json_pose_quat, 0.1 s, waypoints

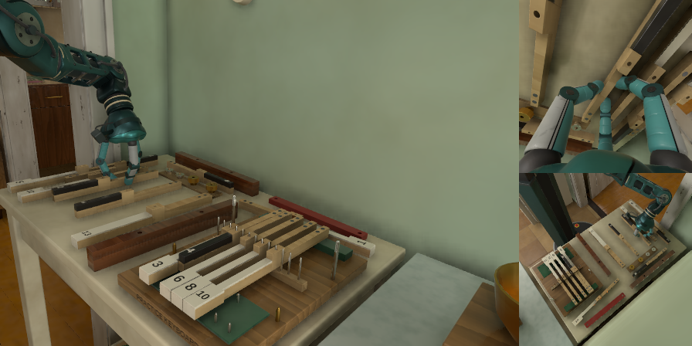R 536 -164 19, -1 0 -100, 65 76 0, 24, tips 0 -12 154, 21 12 153, -22 12 153. Base. Camera -321 -524 358, 94 5 -33, 7 -100 6
{"arm": {"position": [0.536, -0.164, 0.019], "rotation": [0.003, -0.347, -0.938, 0.000], "gripper": 0.024, "thumb": [0.000, -0.012, 0.154], "index": [0.021, 0.012, 0.153], "middle": [-0.022, 0.012, 0.153]}, "base": [0.000, 0.000, 0.000]}

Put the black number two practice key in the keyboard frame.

{"arm": {"position": [0.536, -0.164, 0.039], "rotation": [-0.001, -0.351, -0.936, 0.003], "gripper": 0.010, "thumb": [0.000, 0.004, 0.146], "index": [0.019, 0.011, 0.153], "middle": [-0.019, 0.011, 0.152]}, "base": [0.000, 0.000, 0.001]}
